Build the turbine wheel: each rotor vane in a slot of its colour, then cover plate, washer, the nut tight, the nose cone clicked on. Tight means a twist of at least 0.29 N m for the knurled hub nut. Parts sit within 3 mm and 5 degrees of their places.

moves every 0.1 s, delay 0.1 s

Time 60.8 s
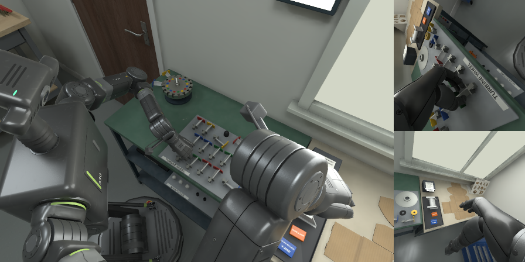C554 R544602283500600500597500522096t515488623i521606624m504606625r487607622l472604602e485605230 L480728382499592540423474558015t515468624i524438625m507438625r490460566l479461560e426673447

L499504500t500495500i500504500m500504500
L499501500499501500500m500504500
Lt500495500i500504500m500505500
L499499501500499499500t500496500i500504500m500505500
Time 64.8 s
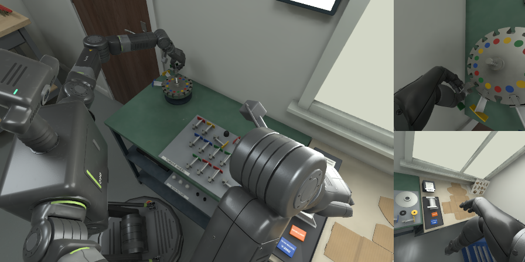C554 R544601283500600500597500522096t515488623i521606624m504606625r487607622l472604602e485605230 L467709513473592529404475489001t516461624i524445625m506446625r490457556l478458551e391643461

L500502498
hold
L500498498
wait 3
L500497498
hold
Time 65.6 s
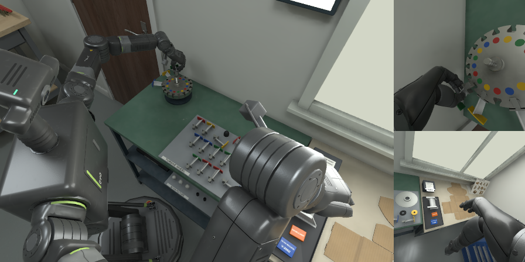C554 R544601283500600500597500522096t515488623i521606624m504606625r487607622l472604602e485605230 L467710513473592529404476488001t516461624i524445625m506446625r490457556l478458551e391643461

hold
hold
L499499498501506503500
L499499498501511505500
L500499498500509504500
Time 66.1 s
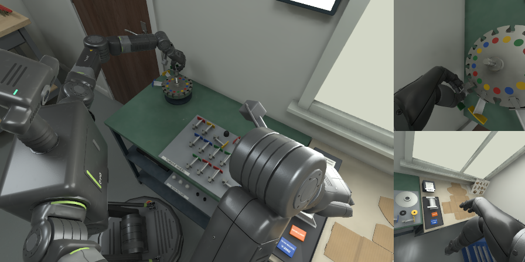C554 R544601283500600500597500522096t515488623i521606624m504606625r487607622l472604602e485605230 L467710513473591530404474491001t516461624i524445625m506446625r490457556l478458551e391643461

L500500499
L500501499
L499502499
L499501499
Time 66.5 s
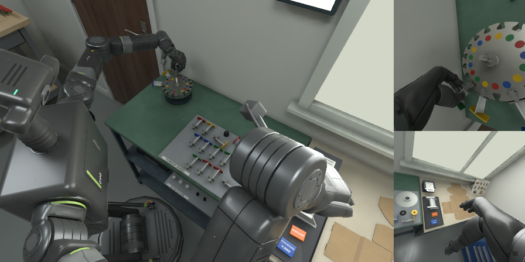C554 R544601283500600500597500522096t515488623i521606624m504606625r487607622l472604602e485605230 L467711513472590532404471499001t516461624i524445625m506446625r490457556l478458551e393644461

L499500499
hold
L499500498
L500501498t500485495
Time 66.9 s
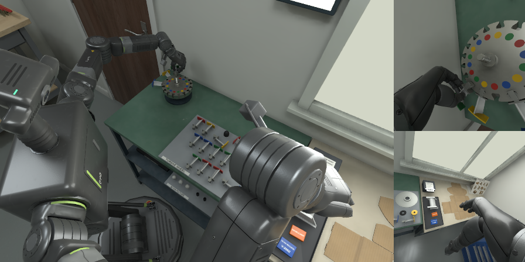C554 R544601283500600500597500522096t515488623i521606624m504606625r487607622l472604602e485605230 L467712513472590532404471499001t516461624i524445625m506446625r490457556l478458551e393644461

L500501498
hold
hold
hold
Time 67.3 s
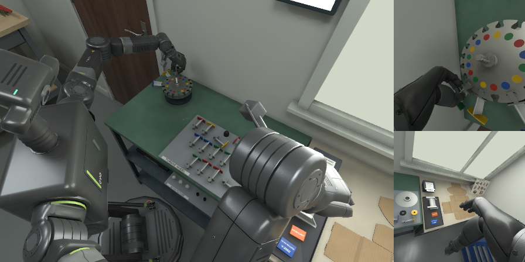C554 R544601283500600500597500522096t515488623i521606624m504606625r487607622l472604602e485605230 L467713513472590532404471499001t515461624i524445625m506446625r490457556l478458551e393644461

L499500499
L499503499501499501500
L500506498
L500507498500499501500
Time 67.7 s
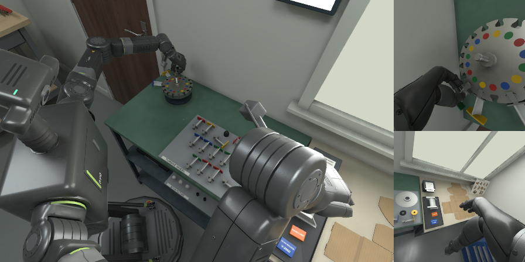C554 R544601283500600500597500522096t515488623i521606624m504606625r487607622l472604602e485605230 L467714513471590532405470498001t515461625i524445625m506446625r490457556l478458551e393644461

L500507498
L500505498500500501500t501489496i499505498m499506497
L500502498t500496499i500502499m500502499
Lt500501500i500499500m500499500
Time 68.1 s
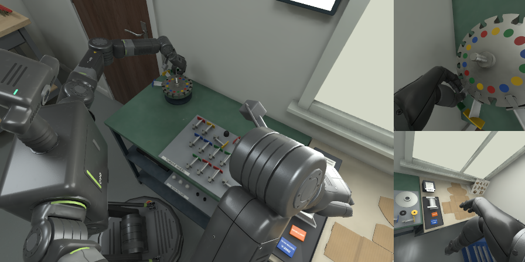C554 R544601283500600500597500522096t515488623i521606624m504606625r487607622l472604602e485605230 L467717513469590532405469497001t515461625i524445625m506446625r490457556l478458551e394646461

Lt500501500i500498500
Lt500502500i500498500m500498500
Lt500502500i500497500m500498500
Lt500505500i500494500m500494500r500501501l500501501
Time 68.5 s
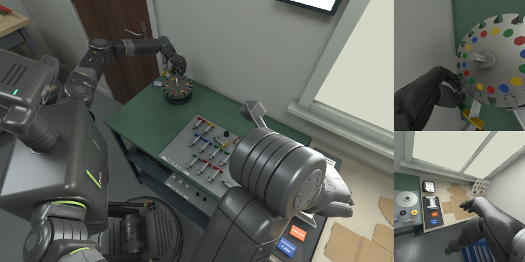C554 R544601283500600500597500522096t515488623i521606624m504606625r487607622l472604602e485605230 L467717513469590532405469497005t515464625i524443625m506444625r490457556l478458551e395646461

Li500493501m500495500r500500503l500500503
Li500493501r500502506l500501504
L500497499r500501503l501503504
L499491500r500503504l501502505
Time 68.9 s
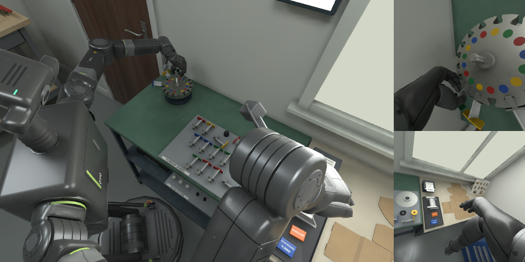C554 R544601283500600500597500522096t515488623i521606624m504606625r487607622l472604602e485605230 L467717512469590532405468497016t515468625i524436626m506438625r490458560l478459554e395646461

L499483500r500502504
L499473499i500503500
L500465497i500504500r500500502l501500502
L502461491500501500500r500499501
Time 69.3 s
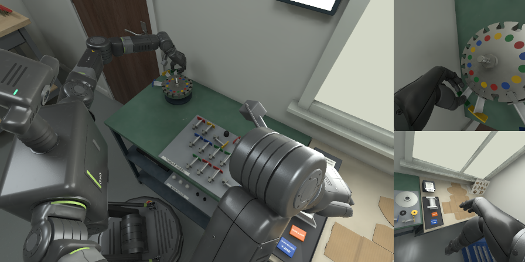C554 R544601283500600500597500522096t515488623i521606624m504606625r487607622l472604602e485605230 L467709512469590532405469498016t515468625i524436626m506438625r490461564l478461559e393644461

L504463481500502500500r500499501
L507472465500504500500
L510481452500506500500r500500501
L513490442499508499500
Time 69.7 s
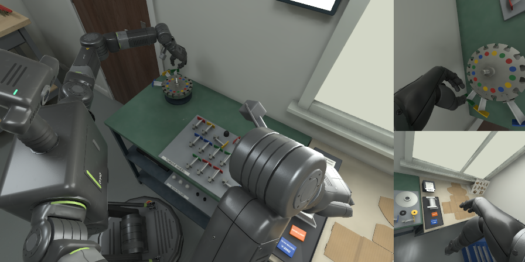C554 R544601283500600500597500522096t515488623i521606624m504606625r487607622l472604602e485605230 L470696502471590534405469502015t515468625i524438626m506438625r490460566l479461560e390640461

L514496437499509499500
L515499435499509500500
L515499435499509500500
L515499435499509499500
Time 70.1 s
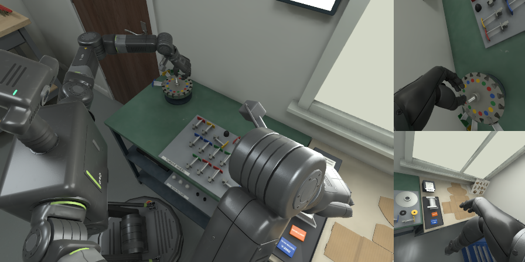C554 R544601283500600500597500522096t515488623i521606624m504606625r487607622l472604602e486605230 L476695476477590537406470514015t515468625i524438626m506438625r490460566l479461560e388639461

L515499434499509499500
L515499435499509500500e522509501
L515499436499509500500
L515499436500509499500
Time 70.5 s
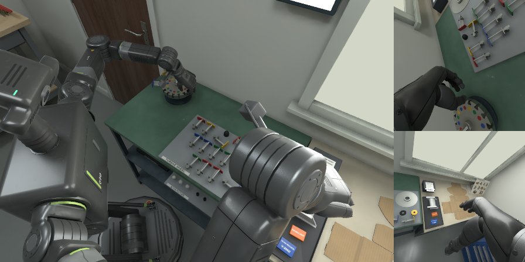C554 R544601283500600500597500522096t515488623i521606624m504606625r487607622l472604602e486605230 L483695449483591539408471527015t515468625i524438626m506438625r490460566l479461560e395643461

L514499436499509499500
L514499436499509499500
L515499435499509500500
L515500435499509500500
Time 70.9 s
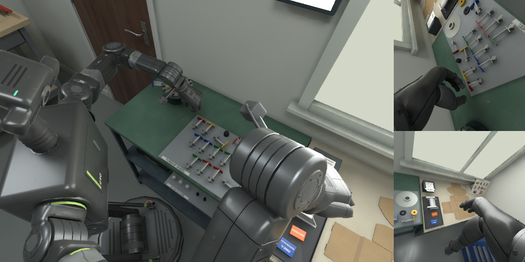C554 R544601283500600500597500522096t515488623i521606624m504606625r487607622l472604602e486605230 L490695422489591540412472539015t515468625i524438626m506438625r490460566l479461560e410649460

L515502435499509499500
L514510436500509499500
L513520436500509499500e547519469
L513530437499509500500e541522466
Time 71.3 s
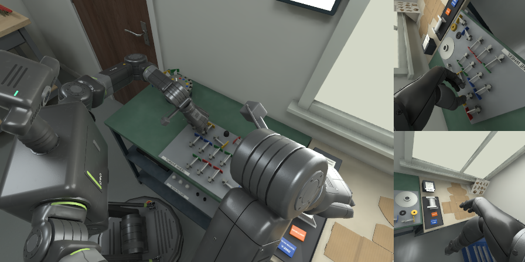C554 R545602283500600500597500522096t515488623i521606624m504606625r487607622l472604602e486605230 L498698394495591541418473551015t515468625i524438626m506438625r490460566l479461560e432658451

L513537439499509499500e536526463
L511540447499508499500e527527465
L508538458499506499500e518524470
L505530473499504499500
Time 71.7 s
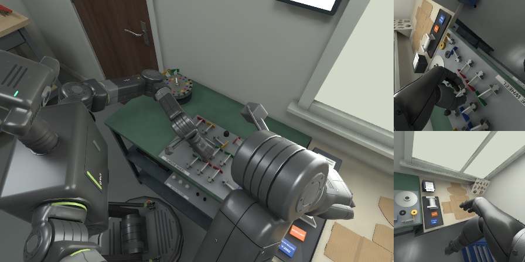C554 R545602282500600500597500522096t515488623i521606624m504606625r487607622l472604602e485605230 L504714370500592540425473560015t515468625i524438626m506438625r490460566l479461560e448668436

L502521487
L500510497
L499503500
hold
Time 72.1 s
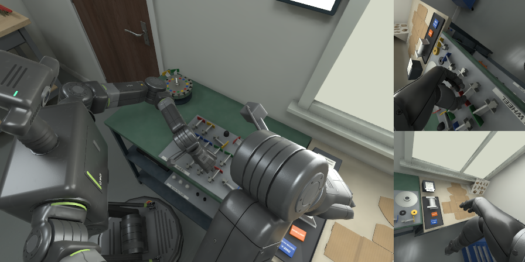C554 R544602282500600500597500522096t515488623i521606624m504606625r487607622l472604602e485605230 L505721364501592540426474562015t515468625i524438626m506438625r490460566l479461560e451673430

hold
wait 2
L499499502
hold
L498500502
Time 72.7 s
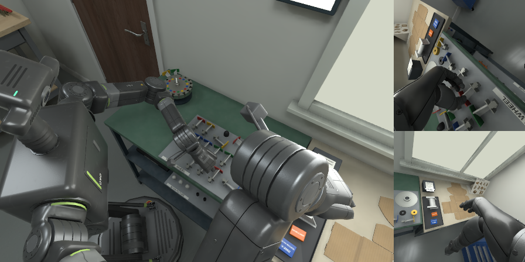C554 R545602282500600500597500522096t515488623i521606624m504606625r487607622l472604602e485605230 L505721364501592540426474562015t515468625i524438626m506438625r490460566l479461560e450673430

hold
hold
L499499500500501500500
L499501500
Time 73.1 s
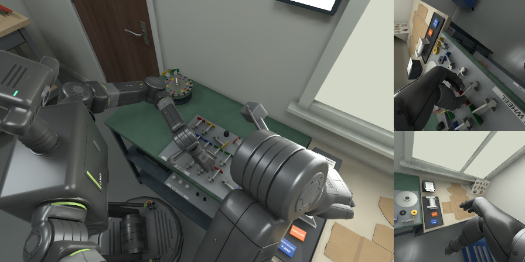C554 R545602283500600500597500522096t515488623i521606624m504606625r487607622l472604602e485605230 L505722365501592540426474562015t515468625i524438626m506438625r490460566l479461560e450673430

L499506500500500500500
L499511501
L499515501
L499514501
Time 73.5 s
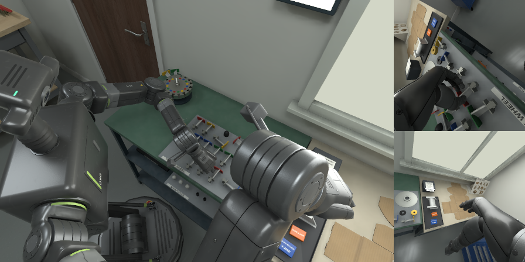C554 R545602282500600500597500522096t515488623i521606624m504606625r487607622l472604602e485605230 L505724365501592540426474562015t515468625i524438626m506438625r490460566l479461560e449675430

L499511500
L499506500t500493500i500507500m500505500
hold
L499500501t500493500i500507500m500505500
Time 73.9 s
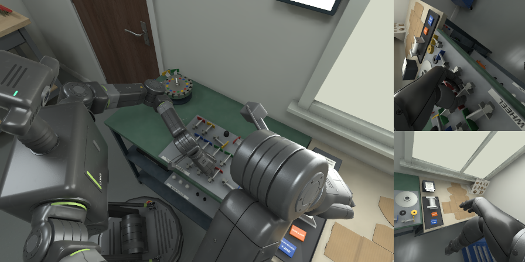C554 R545602283500600500597500522096t515488623i521606624m504606625r487607622l472604602e485605230 L505729365501592540426474562013t515467625i524440626m506439625r490460566l479461560e448677429

Lt500494499i500507499m500505500
Lt500499499i500502499m500505500
Lt500497499i499503499m500501500
Lt501489497i499505498m500502498r500500499l500500499
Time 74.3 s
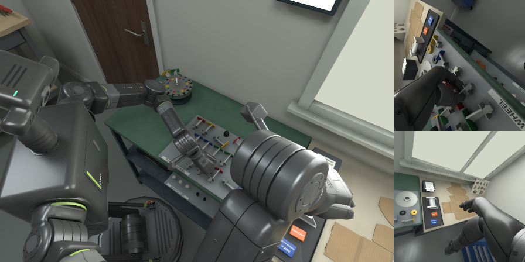C554 R545602282500600500597500522096t515488623i521606624m504606625r487607622l472604602e485605230 L505730365501592540426474562003t515463625i525446626m506445626r490460566l479461560e448677429

Lt501483495i498508498m500504497r500500497l500500497
Lt502480493i498510497m499507496
Li497510496r500500497l501500497
Lm499508496r500500497l501499497
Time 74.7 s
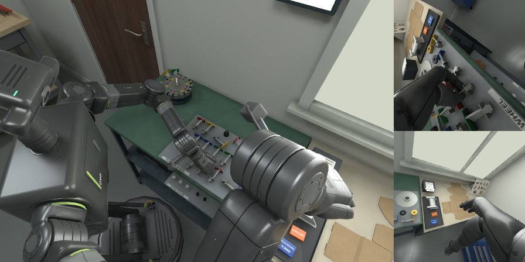C554 R545602283500600500597500522096t515488623i521606624m504606625r487607622l472604602e485605230 L505730365501592540426474562001t515461625i524446626m506445625r490460564l479461558e448677429

L499496500r500500497
L499488500r500500497l500500498
L499477502r500500497l500500498
L498466507500499500500
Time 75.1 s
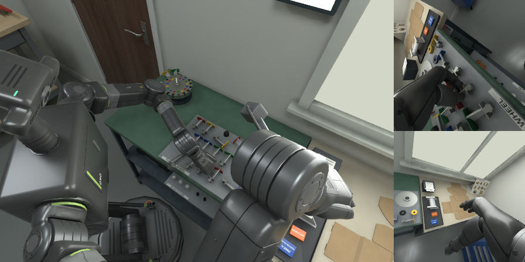C554 R545602283500600500597500522096t515488623i521606624m504606625r487607622l472604602e485605230 L505728365501592540426474562001t515461625i524446626m506445625r490460560l479460555e449676430

L496456517500498500500r500499498l500499498
L494451531500497500500e492472525
L492450546500496500500e482468533
L490452557500495500500r499499499l500499499e471469537
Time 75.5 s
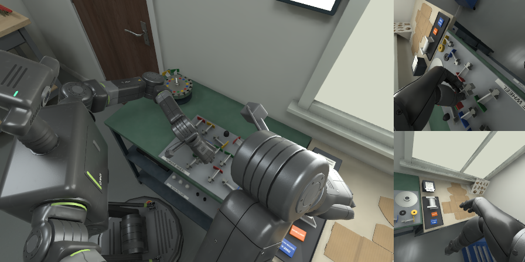C554 R545602282500600500597500522096t515488623i521606624m504606625r487607622l472604602e485605230 L504711372501592540425474561001t515461625i524446626m506445625r491460558l479459552e448668436

L488459564500495500500e461472538
L488471565500495500500e456476534
L488482566500494501500r500498499e453480529
L488491566500494501500e451482524
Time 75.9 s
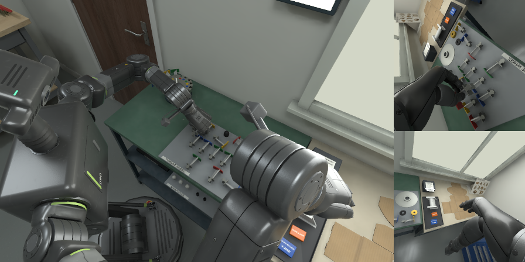C554 R544602283500600500597500522096t515488623i521606624m504606625r487607622l472604602e485605230 L499695397499592539421475555001t515461625i524446626m506445625r490459557l478458551e432656451

L488497565500494500500
L488499565501494500500
L488499565501494500500
L488499563500495500500
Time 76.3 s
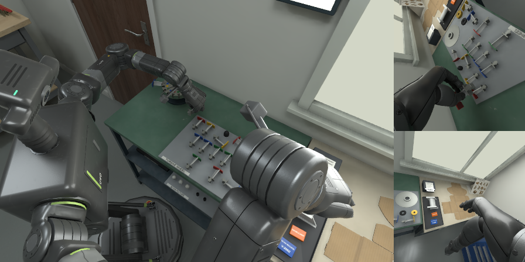C554 R544601283500600500597500522096t515488623i521606624m504606625r487607622l472604602e485605230 L494693425494592539416474548001t515461625i524446626m506445625r490457556l478458551e411649459

L488498565500494500500
L488499564501494500500
L489498564501494500500
L489499563501495500500
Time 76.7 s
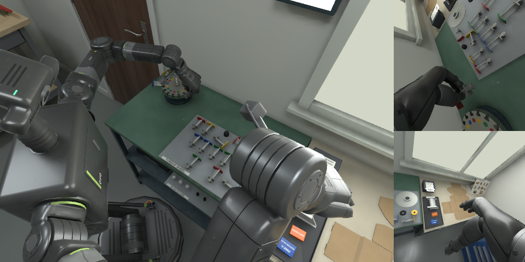C554 R544601283500600500597500522096t515488623i521606624m504606625r487607622l472604602e485605230 L488693453491592539412474541001t515461625i524446626m506445625r490457556l478458551e397644461

L489499563500495499500
L488498563500494499500
L488498563501494500500
L489500562501495500500
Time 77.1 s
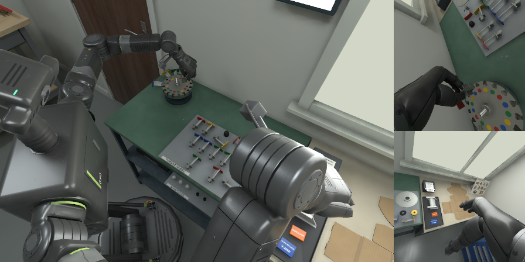C554 R544601283500600500597500522096t515488623i521606624m504606625r487607622l472604602e485605230 L483693480489592538409475533000t515461625i524446626m506445625r490457556l478458551e392641461

L490506559501495500500
L491515552501495500500
L493524539501496500500e513507499
L496529523e511507499
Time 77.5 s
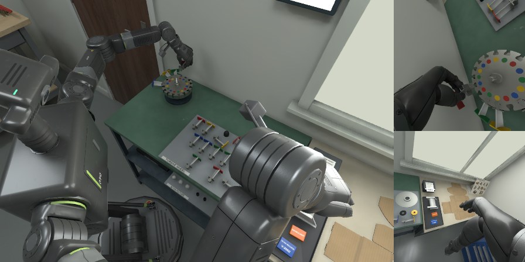C554 R544601283500600500597500522096t515488623i521606624m504606625r487607622l472604602e485605230 L479697506485592537407475526000t515461625i524446626m506445625r490457556l478458551e396644461

L498527510e509507500
L498522502
L499513499
L499506499
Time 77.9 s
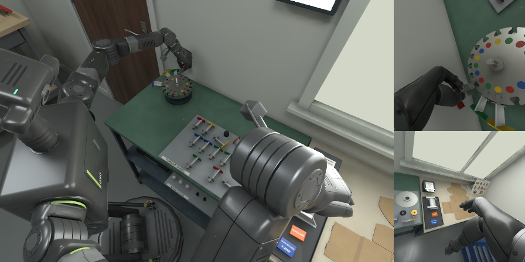C554 R544602283500600500597500522096t515488623i521606624m504606625r487607622l472604602e485605230 L477708512485592537407475525000t515461625i524446626m506445625r490457556l478458551e400647461

hold
hold
L500497498
L500498498502500500500
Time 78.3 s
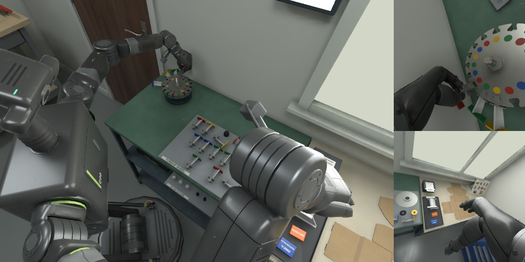C554 R544601283500600500597500522096t515488623i521606624m504606625r487607622l472604602e485605230 L477710513485592537407475525000t515461625i524446626m506445625r490457556l478458551e400647461

L499499497507499499500
L499499497509499498500
L500499497506500498500
L500500498
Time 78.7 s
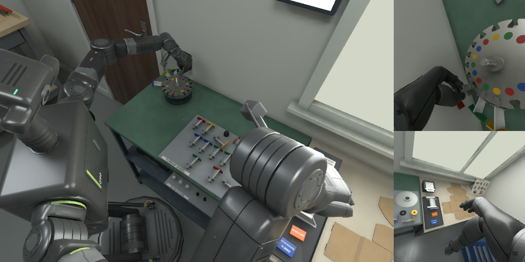C554 R544601283500600500597500522096t515488623i521606624m504606625r487607622l472604602e485605230 L477710512486588545406474522000t515461625i524446626m506445625r490457556l478458551e397646461

L500501499
L500501499
L500501499
L499500498
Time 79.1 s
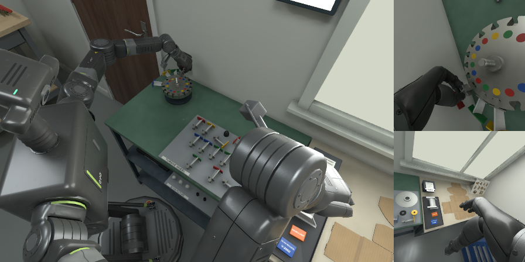C554 R544601283500600500597500522096t515488623i521606624m504606625r487607622l472604602e485605230 L478711512486588546406474522000t515461625i524447626m506445625r490457556l478458551e396646461

L499500498
L499500498
L499501499
L499501499
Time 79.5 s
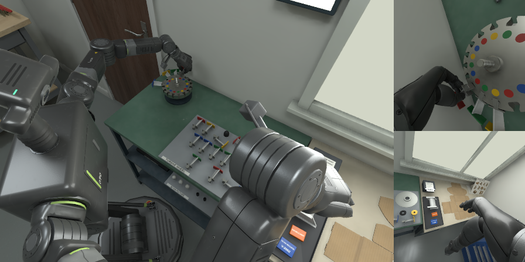C554 R544601283500600500597500522096t515488623i521606624m504606625r487607622l472604602e485605230 L478712512486588546406474522000t515461625i524447626m506445625r490457556l478458551e396646461

hold
hold
hold
hold
